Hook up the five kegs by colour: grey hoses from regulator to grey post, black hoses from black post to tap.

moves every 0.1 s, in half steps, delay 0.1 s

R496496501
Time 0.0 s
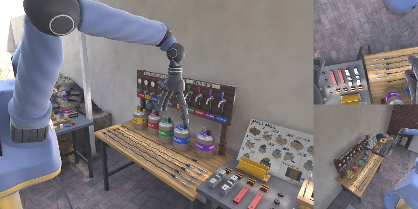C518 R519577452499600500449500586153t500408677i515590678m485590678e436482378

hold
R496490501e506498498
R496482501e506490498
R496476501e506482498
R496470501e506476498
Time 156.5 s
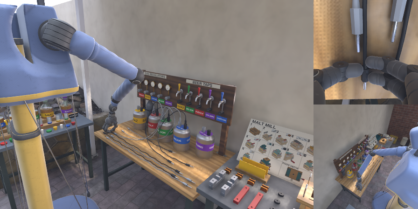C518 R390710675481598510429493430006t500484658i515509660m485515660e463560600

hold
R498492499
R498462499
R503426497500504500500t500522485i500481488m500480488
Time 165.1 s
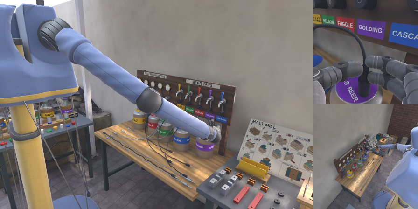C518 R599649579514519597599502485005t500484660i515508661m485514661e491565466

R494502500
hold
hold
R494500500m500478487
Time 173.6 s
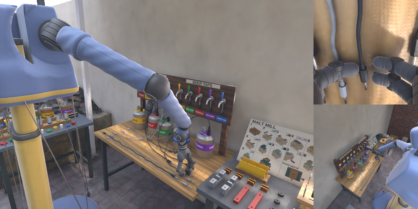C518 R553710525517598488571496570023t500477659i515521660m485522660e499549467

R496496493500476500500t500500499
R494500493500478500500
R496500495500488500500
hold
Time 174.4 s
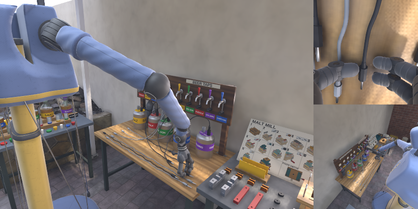C518 R552710524518598491559497581023t500477658i515521660m485522660e499547464

Rt500505500i500495500m500495500
R498496501
Ri500495500
Rt500503500i500495500m500495500
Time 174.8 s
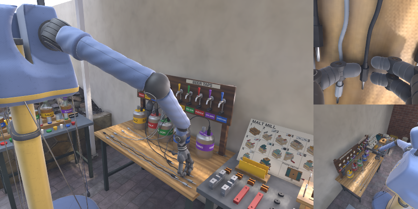C518 R552710524518598491559497581015t500481658i515517660m485518660e499547464

Ri500495500m500495500
Rt500503500i500495500
Rt500499500i500495500m500495500
Ri500495500m500501500
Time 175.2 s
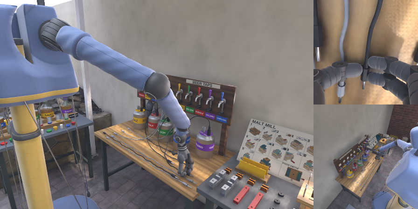C518 R552710524518598491559497581009t500483659i515513660m485514660e499547464

Rt500501500i500499500m500499500
Rt500511495i500493496m500492496
Rt500519489i500487492m500485492
Rt500524484i500481488m500480488
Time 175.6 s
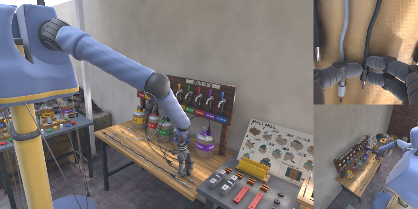C518 R552710524518598491559497581007t500483659i515511660m485514660e499547464

hold
R498498501t500524483
Rm500479487
hold
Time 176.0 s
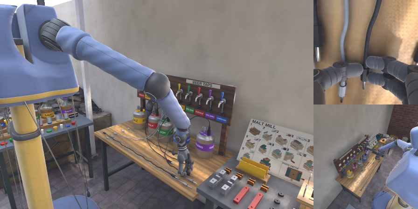C518 R552710524518598491559497581006t500484659i515509660m485514660e499547464

Rt500524483i500482488
hold
hold
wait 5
R496464501
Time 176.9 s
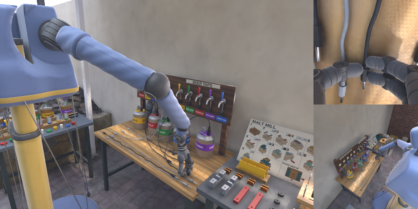C518 R552710524518598491559497581006t500484659i515509660m485514660e499547464

R496426501500498500500e508460477
R500398506500492500500e510444470
R500388515498484501500e508442470
R507384529498468501500
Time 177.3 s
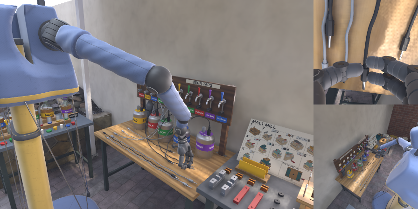C518 R552694525519598491555496583006t500484659i515509660m485514660e500538458

R511384545496454501500
R513388550497446503500
R515392550497444503500
R516390552496442501500e510452499
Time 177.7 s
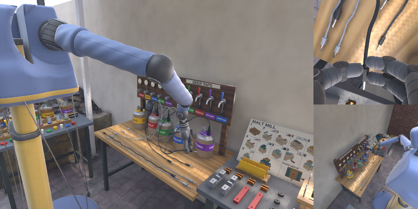C518 R555669534521598497523498597006t500484659i515509660m485514660e501526453

R514390552496442501500e511450503
R514392552498444501500
R514392552498444501500
R514392552496442499500
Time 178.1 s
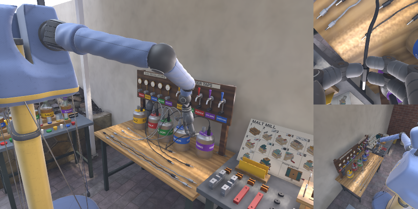C518 R559646546520598504479500598006t500484659i515509660m485514660e503515451

R517394556496444499500
R526404565498446501500e519466534
R539416574498450501500
R555446579498464499500
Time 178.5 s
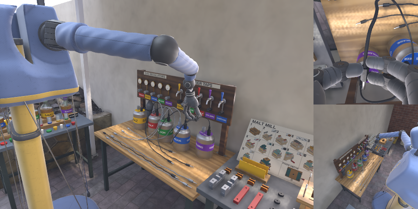C518 R565624560518598511440502580006t500484659i515509660m485514660e505507455

R563480579498478499500
R558502566500490500500
R541508546e517510562
R519504521e508506535
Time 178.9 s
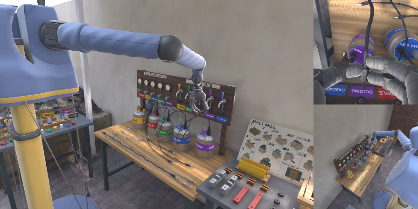C518 R578621575515598513428502570006t500484659i515509660m485514660e512506472

R504498505e505500517
R495498497499500498500e502504508
R496496499499500498500
hold
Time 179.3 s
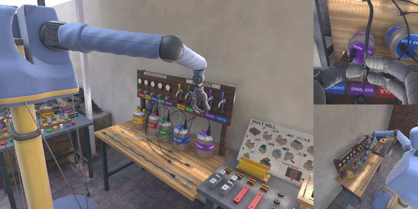C518 R579621577516598513428502570006t500484659i515509660m485514660e513506476

hold
hold
hold
hold
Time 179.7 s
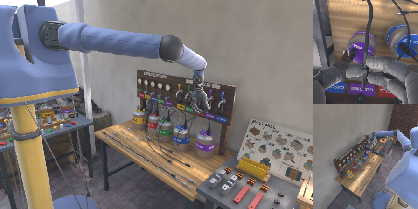C518 R580622577516598513429503570006t500484659i515509660m485514660e513506476

hold
hold
hold
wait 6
R517496514501500502500
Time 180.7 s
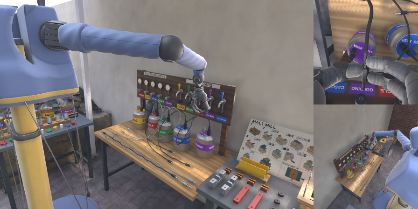C518 R580622577516598513429503570006t500484659i515509660m485514660e513506476

R533498528
R529498527
R513498517498500501500
R507494510
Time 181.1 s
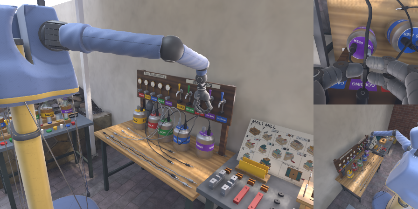C518 R585622581515598513429501570006t500484659i515509660m485514660e514507483

R505494509
R504496507
R504496507
R502496506
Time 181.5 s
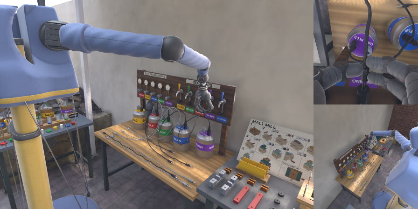C518 R587622583514598512429502570006t500484659i515509660m485514660e515507486

hold
hold
hold
hold
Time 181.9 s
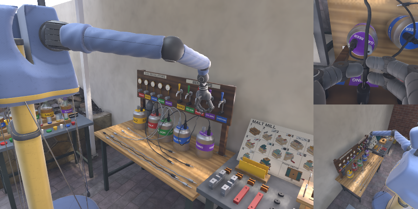C518 R588622584515598512429502570006t500484659i515509660m485514661e515507487

hold
hold
R494494502
hold
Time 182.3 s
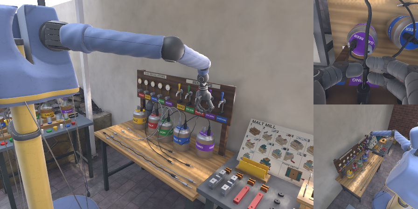C518 R588622584515598512429502570006t500484659i515509660m485514661e515507487

hold
R502494506
R508494512
R512494517
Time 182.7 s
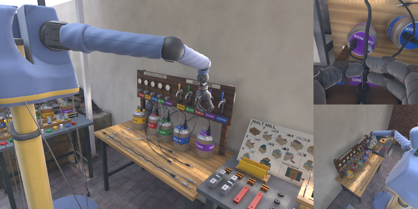C518 R588622584514598512429502570006t500484659i515509660m485514661e515507488

R514494519
R515494521
R517494522
R517494522
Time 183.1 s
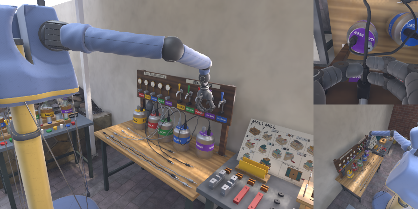C518 R591622587514598512429502570006t500484659i515509660m485514661e516508493

R514496519
hold
R505494511
R500494506
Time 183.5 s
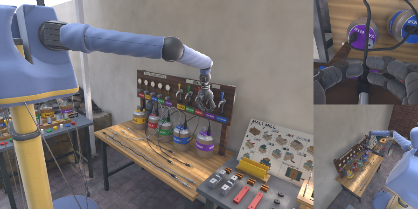C518 R593622589514598512429502570006t500484659i515509660m485514661e516508495

R496494501
R494494500
hold
hold
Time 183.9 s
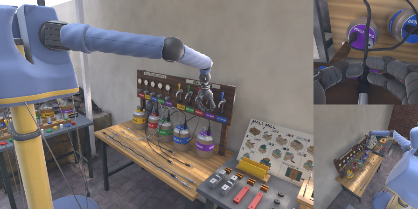C518 R593622589515598512429502570006t500484659i515509660m485514661e516508494

Rt500522485i500484490m500481489
Rt500511492i500495495m500491494
Rt500498498i500508499m500503498
Rt500493500i500512500m500508499
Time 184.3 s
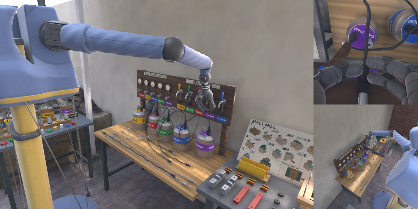C518 R592622589515598512429502570006t500484659i515509660m485514661e516508494

Rt500492500i500513501m500509500
Ri500508502m500507501
Rt500498500i500503501
Rm500501500
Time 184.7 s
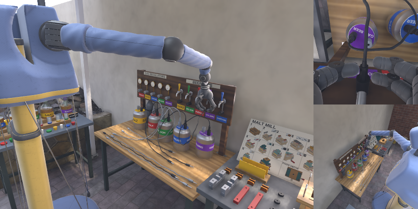C518 R592621589515598513428502570023t500477659i515522660m485521660e516508494

Rt500501500i500499500m500499500
Rm500499500
hold
hold
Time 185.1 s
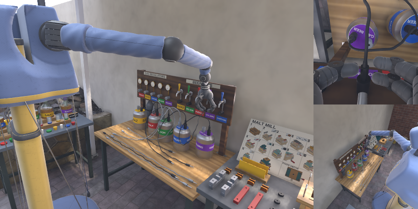C518 R592622589515598512429502570023t500477659i515522660m485522660e516508494

R475480478e496490472
R453466454500502500500e491482434
R436460427502510499500e484488407
R427466411500520500500e477492396
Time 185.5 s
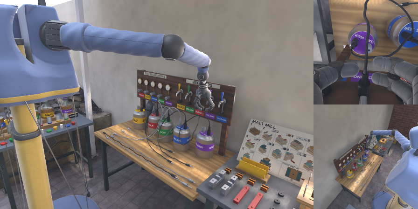C518 R586617582515598512430502571023t500477659i515521660m485521660e515505486

R432482397500532500500e474494399
R437500394501544502500
R446526395501550502500
R454552403501552502500
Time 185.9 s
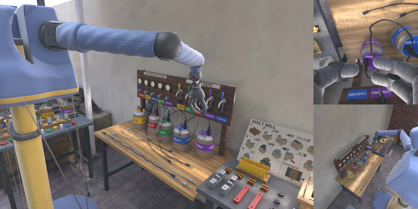C518 R572615559519598508452502588023t500477659i515521660m485521660e508503461

R463572411500554500500
R469586417500554500500e481528466
R474594426500550500500e488526483
R478596434500546500500
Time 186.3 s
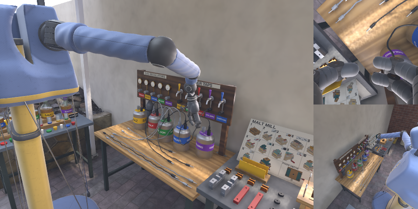C518 R565633539521598500491502600023t500477659i515521660m485521660e503509449

R478600434500546500500
R480600435499548498500
R480600435499548498500
R482598439502546499500
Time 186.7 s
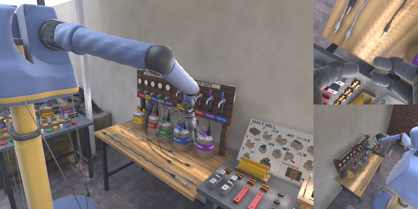C518 R561656524519598492528502596023t500477659i515521660m485521660e501516447

R482600439501544498500e497542511
R482604441499542498500e499544519
R485604450499538498500
R488602462499528498500
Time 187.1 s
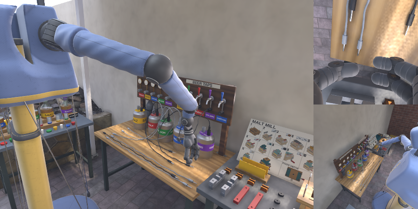C518 R558680511516598486558502581023t500477659i515521660m485521660e500526449

R491588476500516500500
R495566491502506499500
R498532499
R496506501
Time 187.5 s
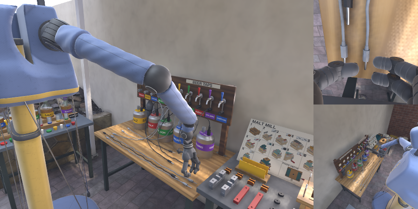C518 R557699506514598484567502574023t500477659i515521660m485521660e499537454

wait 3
R498496501
hold
R500496500
hold
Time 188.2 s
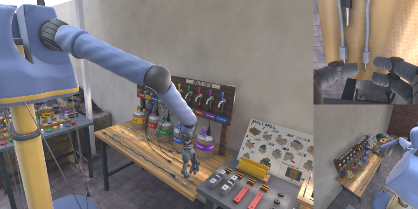C518 R557699507515598485567502575023t500477659i515521660m485521660e499537455

R498496501
hold
hold
R496518501e504514522
R497538503
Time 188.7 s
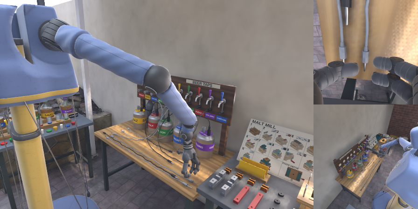C518 R557699507515598485567502575023t500477659i515521660m485521660e499538455

R503538510500502500500
R505530511
R513514517
R515502523
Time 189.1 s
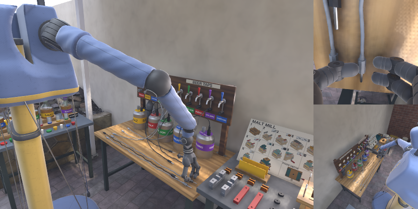C518 R558708508514598484567502574023t500477659i515521660m485521660e500543461

R498496515505500494500
R481498508508500491500
R484502501
R492506500
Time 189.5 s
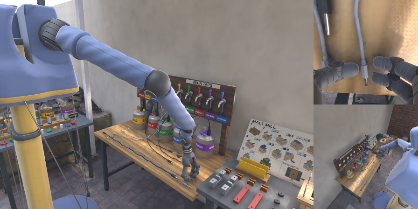C518 R558708511517598487567497574023t500477659i515521660m485521660e499544460

R496506501
hold
R498496501
hold
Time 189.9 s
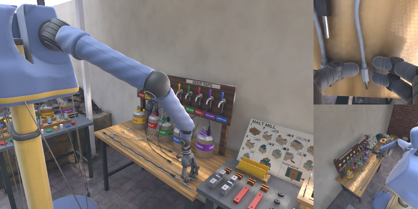C518 R558710511518598488567497574022t500477659i515521660m485521660e499544460

Rt500504500i500496500m500496500
Rt500505500i500495500m500495500
Rm500495500
Rt500504500i500495500m500495500
Rt500503500i500495500m500495500
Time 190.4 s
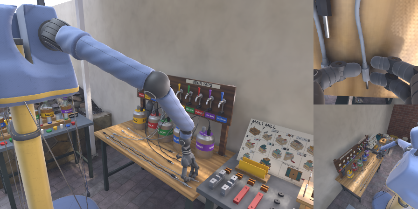C518 R558710511518598488567497574014t500481659i515517660m485517660e499544460

Rt500498500i500495500m500499500
Ri500495500
Ri500495500m500501499
Ri500495500m500501500
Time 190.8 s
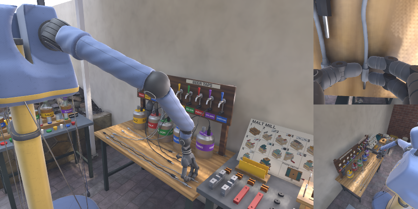C518 R558710511518598488567497574011t500481659i515512660m485515660e499544460

Ri500495500
Ri500499500
Rt500511495i500494497m500493497
Rt500519489i500488492m500486492
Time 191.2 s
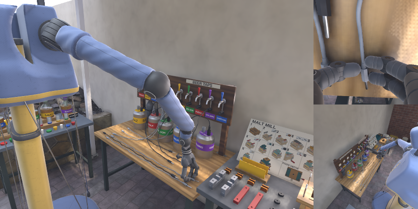C518 R558710511518598488567497574010t500479659i515507660m485516660e499544460

Rt500525484i500482488m500480489
hold
Rt500523485
Rt500524484i500480488m500480489
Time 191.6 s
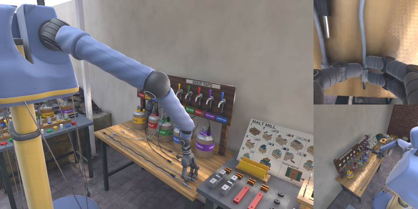C518 R558710511518598488567497574006t500483658i515508660m485514660e499544460

hold
Ri500480487m500480488
hold
hold
R498464501
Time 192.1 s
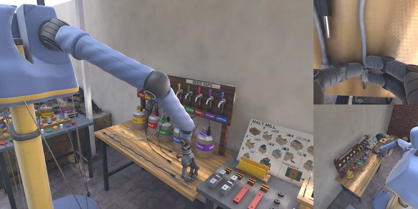C518 R558710511518598488567497574006t500483659i515508661m485514660e499544460

R495426504502500499500e504460472
R486402515503504503500e505448467
R470396532506510507500e502456470
R451414559512520511500e502470485
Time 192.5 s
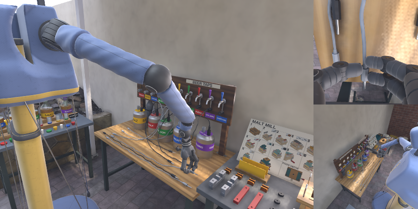C518 R556694514516598489569496572006t500483659i515508661m485514660e499536454

R432436579515528516500e504486501
R423446592518530518500e503496503
R423450592520530517500e499500498
R421450591522530516500e498498494
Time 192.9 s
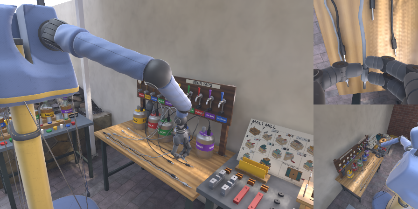C518 R541680531505600499582496557006t500483659i515508661m485514660e499531451

R419450591524530516500e498496492
R421448591523530514500
R419450591524530511500
R419450593524530511500
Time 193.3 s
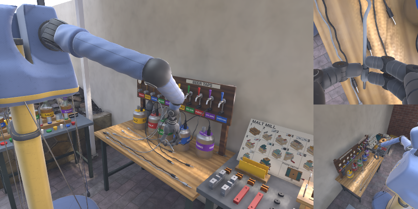C518 R523669552497599515593497535006t500483659i515508661m485514660e498529448

R419452591526530509500
R421452591527530506500e489506484
R418452589527530506500e492504488
R417450594528530504500
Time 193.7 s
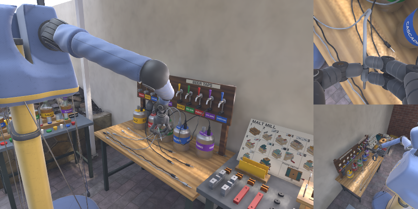C518 R506658572498594534599498512006t500483659i515508661m485514660e496531445

R419452591528530502500
R416452590528530502500
R416452590527530500500e495532510
R416452594529530498500e496540520
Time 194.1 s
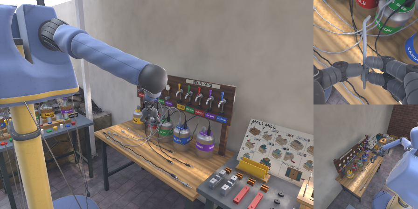C518 R489648593506586551599500489006t500483659i515508661m485514660e495535445

R417454592528528496500e492554528
R416456596527530494500e491570540
R422460596527530492500e486586552
R434470587522526491500e481590554
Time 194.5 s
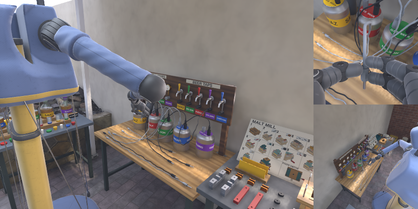C518 R471638614522574564594501467006t500483659i515508661m485514660e495547454

R447480574519522492500
R454482570519520492500
R459486565516518491500e452604550
R465492558512516492500e437612548
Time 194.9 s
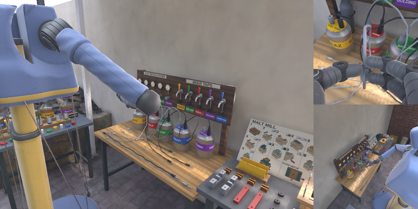C518 R461633631536564568588502452006t500483659i515508661m485514660e490568468

R469494555512516492500e422618555
R471496555512516490500e411620566
R471498557512516490500e402618577
R472502561511516488500e409604592
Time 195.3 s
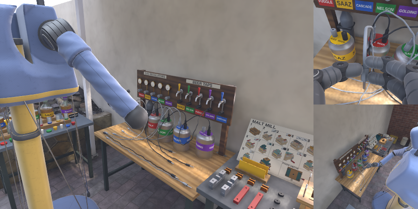C518 R455631643545557569582503443006t500484659i515508661m485514660e474592481

R475502562511518488500e421582605
R475502562511518488500e425568606
R472502567511518488500e418564610
R468502574511520486500e411558614
